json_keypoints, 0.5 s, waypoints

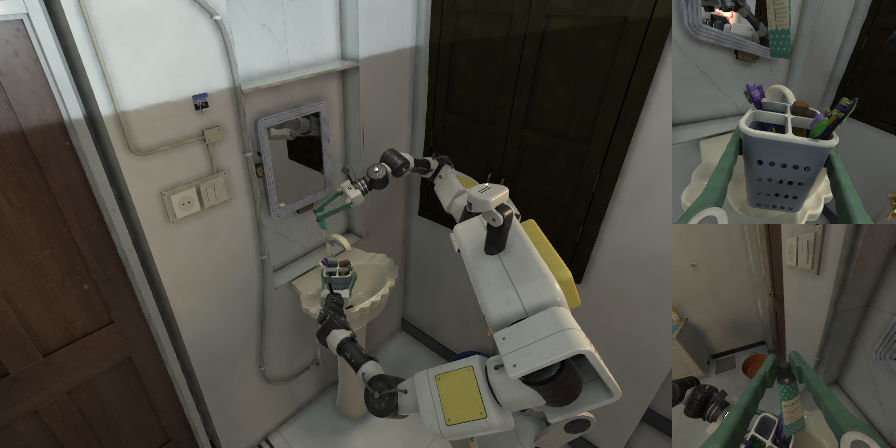R 600 -373 1307, 85 37 -38, 44 -89 11, 16. L 541 -347 1041, -4 -99 -11, -100 4 4, 105. Camera 443 849 2024, 7 -85 -53, -100 -5 -5
{"right": {"points": [498.3, -417.5, 1352.6, 592.5, -357.4, 1305.2, 608.1, -389.3, 1309.3]}, "left": {"points": [545.9, -227.5, 1053.5, 478.1, -344.1, 1043.0, 603.1, -349.2, 1038.1]}}

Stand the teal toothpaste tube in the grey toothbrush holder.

{"right": {"points": [463.2, -375.4, 1318.3, 562.6, -310.8, 1297.1, 572.5, -329.2, 1297.4]}, "left": {"points": [546.9, -227.0, 1053.2, 483.3, -343.5, 1042.7, 598.6, -348.8, 1038.1]}}
